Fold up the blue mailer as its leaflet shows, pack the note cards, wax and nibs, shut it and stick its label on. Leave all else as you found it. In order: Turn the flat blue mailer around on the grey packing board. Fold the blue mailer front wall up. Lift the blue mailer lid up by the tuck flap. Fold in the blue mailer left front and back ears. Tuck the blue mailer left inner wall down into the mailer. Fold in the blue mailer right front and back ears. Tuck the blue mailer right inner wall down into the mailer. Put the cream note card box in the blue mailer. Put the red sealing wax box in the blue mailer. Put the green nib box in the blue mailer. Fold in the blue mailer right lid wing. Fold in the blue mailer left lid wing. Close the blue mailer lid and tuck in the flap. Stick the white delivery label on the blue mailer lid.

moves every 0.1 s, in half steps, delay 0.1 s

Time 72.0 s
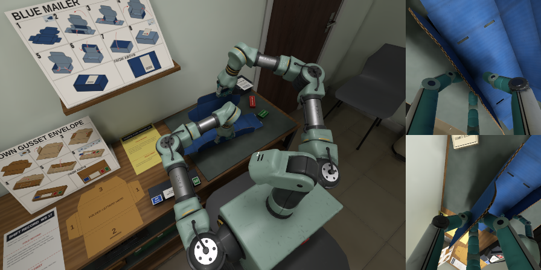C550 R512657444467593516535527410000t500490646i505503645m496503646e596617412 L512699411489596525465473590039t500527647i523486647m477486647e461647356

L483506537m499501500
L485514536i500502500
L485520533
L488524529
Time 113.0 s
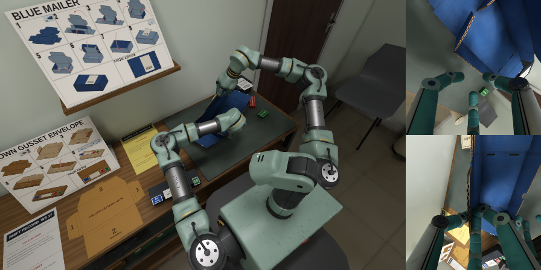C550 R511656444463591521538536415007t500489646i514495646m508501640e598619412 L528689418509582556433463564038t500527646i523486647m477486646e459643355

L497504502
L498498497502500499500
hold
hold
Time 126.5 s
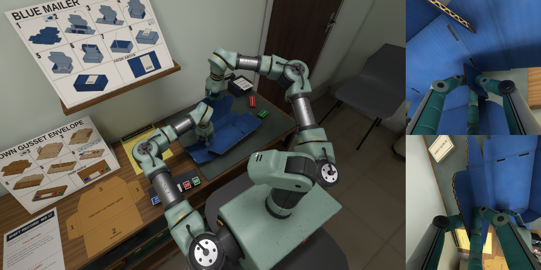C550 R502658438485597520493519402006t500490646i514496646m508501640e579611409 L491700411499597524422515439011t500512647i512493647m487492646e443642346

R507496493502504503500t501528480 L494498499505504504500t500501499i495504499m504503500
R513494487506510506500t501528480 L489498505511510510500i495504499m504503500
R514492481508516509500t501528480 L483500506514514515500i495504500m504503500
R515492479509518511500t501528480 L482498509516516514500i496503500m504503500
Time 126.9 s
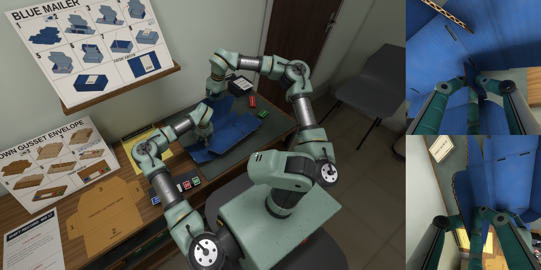C550 R503658438484596522491520403006t500490646i514496646m508501640e581612409 L490700412498596526421514441005t500513647i508495647m492495647e442642346

R514492477510518512500t502528480 L481500507516516514500t500495498i494504496m506503497
R513494475509518511500t502529480 L482502509516516514500t500483491i480512484m520511485
R510496475509518511500t502529480 L482504509516516514500t500473482i468518469m531518470
R509498473508518509500t502529479 L482504509518516513500t500470478i465520463m534519464
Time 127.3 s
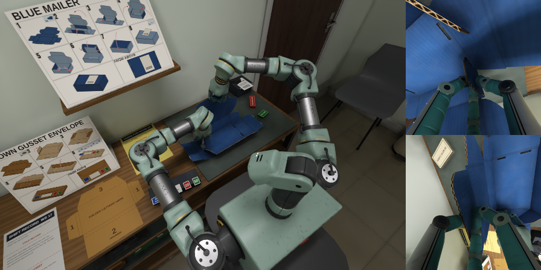C550 R506657435480593529479525406006t500490646i514496646m508501640e586612410 L487700414493593536414512450000t500511646i505497646m494497646e440642344

R508500471508516509500t502529479 L481506507516516511500t500471479m534519465
R507500470510516508500t502529479m520478472 L483506504518514510500t500472480
R509502466510510508500t502529479 L490510499518508510500i466519465
R512502464512506507500t502529479 L496512493518504510500
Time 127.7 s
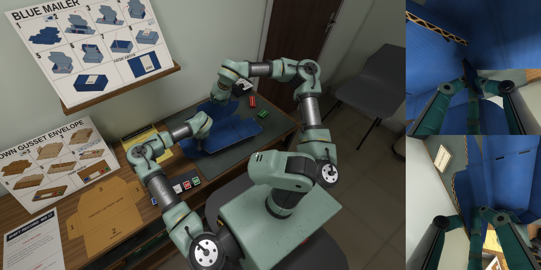C550 R507657431479591537468529410006t500490646i514496646m508501640e589612409 L483701416490588546409510460000t500510645i505498646m495497645e437643342

R511500472t502529479 L500512493513500506500
R506498484504500502500t502529479 L501512494
Rt502529479 L499512498
Rt502529479 L497514499e501508502
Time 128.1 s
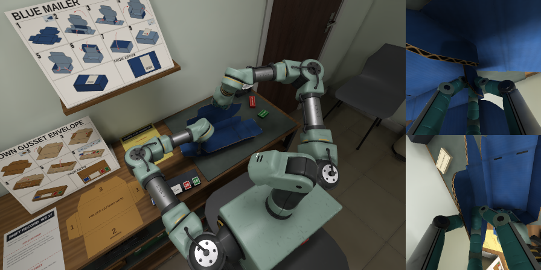C550 R509658426477588542465533412006t500490646i514496646m508501640e592611409 L483702416487583554408510463000t500510645i505497646m495497645e436644341

Rt502529479 L497514499e501508502
Rt502529479 L497514499i466520465e501508502
Rt502529479 Lt500473481e501508502
Rt502529479m519479473
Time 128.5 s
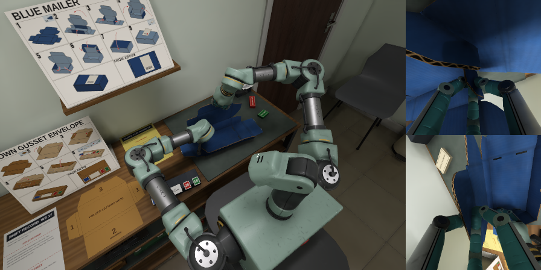C550 R509658426477588542465533412006t500490646i514496646m508501640e592611409 L483703415487583554408510463000t500509644i504497646m495497645e436644341

Rt502529479i457487463
Rt502529479
Rt502529479
R497498499t502529479
Rt502529479
R496498500t502529479
R497498499t502529479m519479474
R497498499501500502500t502529479i457486463
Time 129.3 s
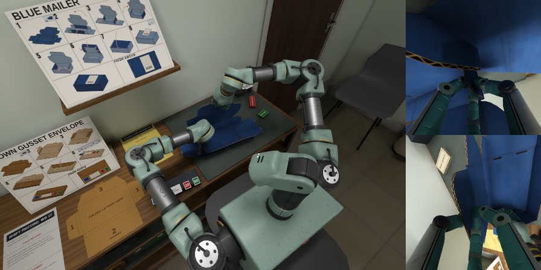C550 R509658426477588542465533412006t500490646i514495646m508501640e591611409 L483703415487583554408510463000t500509644i504497646m495497645e436644341

Rt502529479
Rt502529479
Rt501517490i474490483m512489487 L497512499
Rt500502499i497499499m501499499 L498514497
R499498498499492498500t500499500i501501500m499501500 L498514494
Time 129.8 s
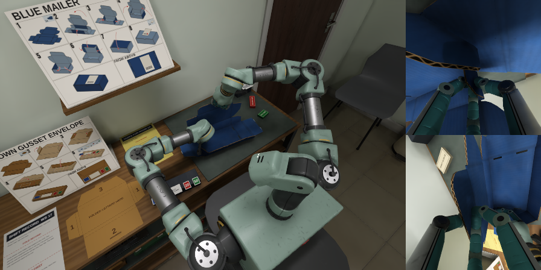C550 R509658426477588542465533412006t500490646i514495646m508501640e591611409 L483703415487583554408510463000t500509644i504497646m495497645e436644341

R502498496500480496500t500498500i502502500m497501500 L500516493
R505500497500466493500t500497499i501502499m496502500 L502514492
R507498496500460493500t500494499i503506499m487505502 L501514490
R507498496500456493500t500485499i510510499m476510505
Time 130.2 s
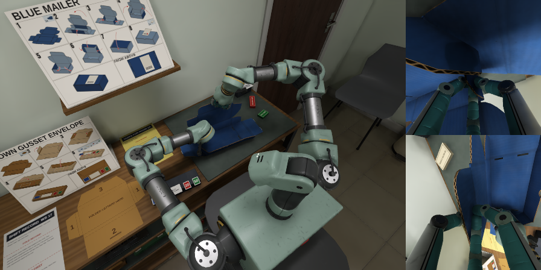C550 R509658426475588540475533409010t500486647i518497647m506503640e593612410 L484703415487583554408510463000t500509644i504497646m495497645e436644341

R507496496500456493500t500484500i510516500m473511505
R507498496502456492500t500490501i507513501m475510505
R506498494502458492500i502508501m487505503
R506498494500458493500i500503500e513502499
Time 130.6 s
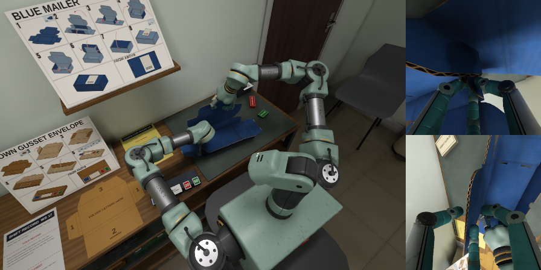C550 R510658426469590532501534406040t500470646i526511646m479513645e597614410 L484703415487583555408510463000t500509644i504497646m495497645e436644341

R504496495499458491500i500502500
R502494506497464492500
R492488524493478493500
R482486550483492492500
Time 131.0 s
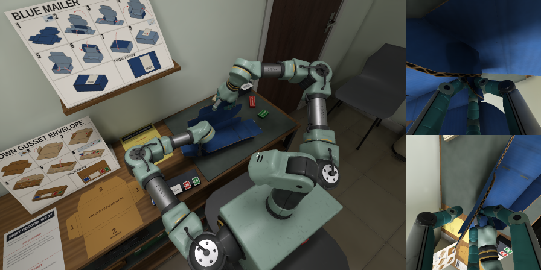C550 R511657425467591524526533410045t500469647i526515647m474516647e600614410 L484703415487583555408510463000t500509644i504497646m495497645e436644341

R472486568469500489500
R469494574461500487500m500499500
R470500572461500487500
R473504565465500489500
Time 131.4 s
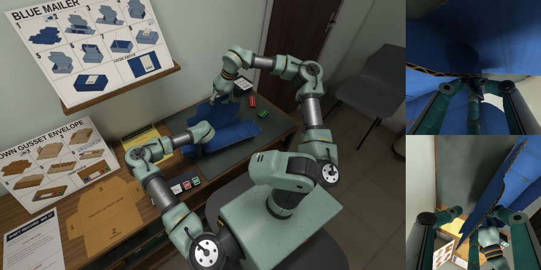C550 R507656435472596508531517407046t500469647i526515647m473516647e590613410 L484703415487583555408510463000t500509644i504497646m495497645e436644341

R476506556470500491500m501498499
R481508545476500492500
R486510537480500491500
R488506529485502495500m501498500
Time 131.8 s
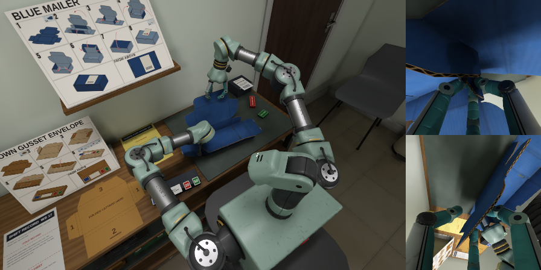C550 R503658445479597488532495406045t500469647i526516647m474516647e570615410 L484703415487583555408510463000t500509644i504497646m495497645e436644341

Rm501497500
R496498505i500499500
L502514492
R504500495502500499500
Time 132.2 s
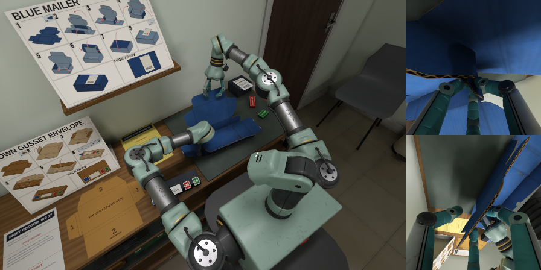C550 R501658449480596481532488406045t500469647i527515647m474516647e557618407 L484703415487583555408510463000t500509644i504497646m495496645e436644341

R509498485507500500500
R512494474514500503500m501496499
R515488464519500507500
R516486461520500509500
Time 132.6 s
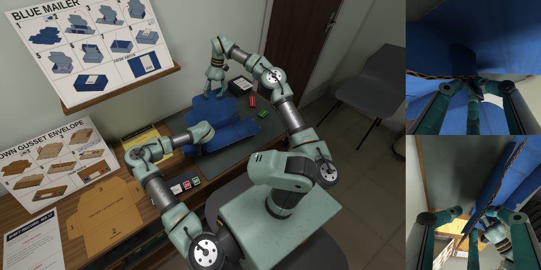C550 R502658448480597484532491406045t500469647i526515647m474515647e564616409 L484703414487583555408510463000t500509644i504497646m495497645e436644341

R514488458520500509500m501498499
R517492444521500508500
R521496432524500508500
R518498446518500505500m501500500
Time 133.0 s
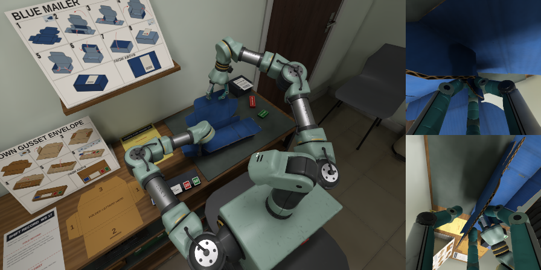C550 R505657441475597497532505405044t500469647i526515647m474513646e580614410 L484703414487583555408510463000t500509644i504497646m495497645e436644341

R511498469509500504500m500501501
Rm499502501
R498498497
hold
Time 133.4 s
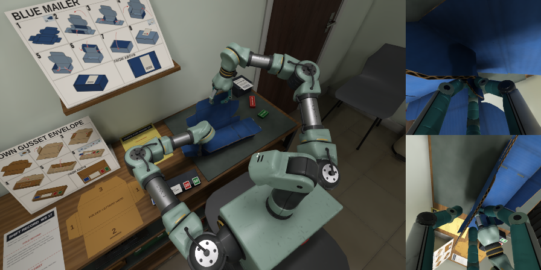C550 R507657435473596505532514406044t500469647i526515647m474514646e589613410 L484703414487583555408510463000t500509644i504497646m495497645e436644341

hold
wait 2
R500498496
hold
hold
